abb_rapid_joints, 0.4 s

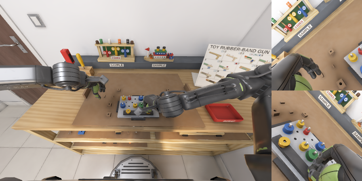R joints 100 37 -107 138 47 -76 95, 372 -62 56, 2 1 -100, 96 27 2, 0, tips 29 48 118, 24 58 126, 7 62 126, -10 41 60, -21 40 55. L joints 123 56 -117 131 -113 68 -103, 430 193 127, 0 1 -100, -100 6 0, 34, tips 16 -22 124, 24 -71 125, 6 -71 125, -10 -40 66, -21 -39 59. Torso joints 360. Base. Head 0 46. Camera 102 4 490, 69 0 -72, 0 -100 0
T_ROB_R: MoveAbsJ [99.8,36.9,-107.4,138.2,47.1,-75.7,94.8], vmax, fine, tool0;
T_ROB_R: g_MoveTo 0.0;
T_ROB_R: Set_thumb [29.3,48.4,118.3];
T_ROB_R: Set_index [23.7,58.4,125.5];
T_ROB_R: Set_middle [6.7,62.1,125.9];
T_ROB_R: Set_ring [-9.9,41.4,60.3];
T_ROB_R: Set_little [-21.2,40.4,54.7];
T_ROB_L: MoveAbsJ [122.5,56.2,-117.0,131.4,-113.0,67.9,-103.0], vmax, fine, tool0;
T_ROB_L: g_MoveTo 34.0;
T_ROB_L: Set_thumb [15.6,-22.3,124.2];
T_ROB_L: Set_index [23.6,-71.4,125.0];
T_ROB_L: Set_middle [6.2,-71.2,124.8];
T_ROB_L: Set_ring [-9.7,-40.4,65.7];
T_ROB_L: Set_little [-21.0,-39.0,59.3];
Set_torso [360.4];
Set_base [0.0,0.0,0.0];
Set_head [0.1,46.0];

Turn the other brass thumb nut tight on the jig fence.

T_ROB_R: MoveAbsJ [98.0,32.7,-106.7,137.9,48.2,-85.8,106.9], vmax, fine, tool0;
T_ROB_R: g_MoveTo 10.2;
T_ROB_R: Set_thumb [15.2,33.0,124.0];
T_ROB_R: Set_index [23.4,56.8,125.1];
T_ROB_R: Set_middle [6.5,58.4,124.5];
T_ROB_R: Set_ring [-9.8,41.0,62.8];
T_ROB_R: Set_little [-21.3,39.2,57.1];
T_ROB_L: MoveAbsJ [122.1,56.0,-117.2,131.5,-113.7,67.7,-102.5], vmax, fine, tool0;
T_ROB_L: g_MoveTo 33.8;
T_ROB_L: Set_thumb [15.4,-22.5,124.2];
T_ROB_L: Set_index [23.6,-71.7,125.0];
T_ROB_L: Set_middle [6.1,-71.5,124.9];
T_ROB_L: Set_little [-21.6,-39.1,58.9];
Set_torso [364.0];
Set_base [0.0,-0.1,0.0];
